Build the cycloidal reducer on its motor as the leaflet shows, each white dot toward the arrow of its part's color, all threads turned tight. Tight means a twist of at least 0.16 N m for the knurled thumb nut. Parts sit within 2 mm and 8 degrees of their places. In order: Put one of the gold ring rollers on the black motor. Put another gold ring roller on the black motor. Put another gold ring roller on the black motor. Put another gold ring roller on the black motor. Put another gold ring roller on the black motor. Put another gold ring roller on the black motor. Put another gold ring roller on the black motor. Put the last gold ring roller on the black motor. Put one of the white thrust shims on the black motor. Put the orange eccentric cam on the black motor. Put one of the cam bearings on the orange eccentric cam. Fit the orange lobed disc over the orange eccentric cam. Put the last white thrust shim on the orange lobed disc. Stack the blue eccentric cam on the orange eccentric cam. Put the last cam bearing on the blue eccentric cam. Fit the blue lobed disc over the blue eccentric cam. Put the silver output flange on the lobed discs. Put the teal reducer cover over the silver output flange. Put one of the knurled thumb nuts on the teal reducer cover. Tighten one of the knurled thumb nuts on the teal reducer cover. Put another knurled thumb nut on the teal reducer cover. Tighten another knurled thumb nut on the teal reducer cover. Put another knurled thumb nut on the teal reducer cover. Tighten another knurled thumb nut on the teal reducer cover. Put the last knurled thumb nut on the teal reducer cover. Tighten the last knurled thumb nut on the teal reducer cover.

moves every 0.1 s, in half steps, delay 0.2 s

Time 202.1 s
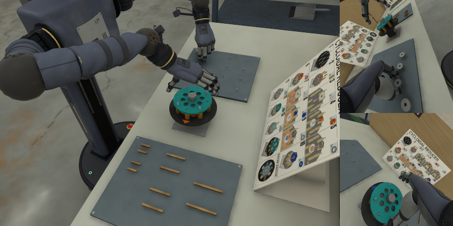C547 R504642406505600501599495491096t515474615i521619615m504620617r488621613l472617592e418578354 L518673492500600500492500600018t515470624i524437626m506438625r490460563l479461557e486610587

R476488455499488501500 L499458496500494500500r500500497l500500498
R461482433500480500500 L498442483500482500500r500499497l500500498
R454478418500476500500 L496436466500470500500t501489497l500500498
R451476409499474501500e404520465 L493446444500464500500r500499498l500499498
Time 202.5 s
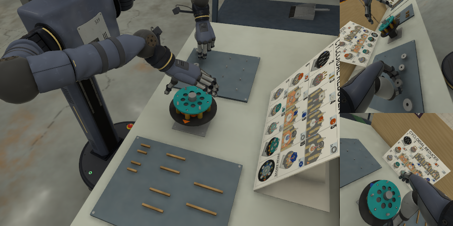C547 R501641400504600501600496497096t515474615i521619615m504621617r488621613l472617592e408580349 L518667491500600500488500599017t515470624i523438626m507439625r490460560l479461554e485609587

R452476407499472501500e409522473 L493462429500462500500t502488497r500499498
R453476405499472501500 L495470422500462500500t502487496i499507498m499505498
R452476404499472501500 L495472422500462500500r500499499l500499499e575508425
R450476405500472503500 L493470420500462500500r499499499e576498417
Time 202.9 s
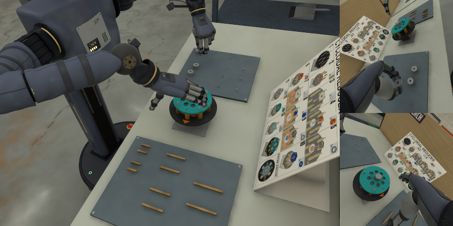C547 R489635378504600501598496519096t515474615i521619615m504621617r488621613l472617592e389586343 L516656477500600500460500591017t515470624i524437626m506438625r490459557l479460552e496611578

R449476406500472503500 L492470422500462500500r499499499l500499499
R449474406497472503500 L492472422500460500500
R452474407497472503500 L495472422500460500500
R453476408499472501500 L495472422500462500500
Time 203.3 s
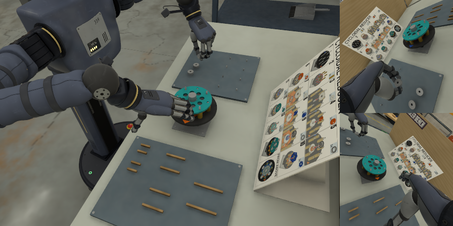C547 R479630360502600501593497536096t515474615i521619615m504621617r488621613l472617592e377592341 L515650462500600500438500579017t515469624i524437626m506439625r490458556l478459551e512611558

R453478411499472501500e490502501 L492472422500462500500
R456484421497476503500e499494501 L490472423500462500500
R464492433497480503500 L492472422500462500500
R478512458500484503500 L495474422500462500500e508472380
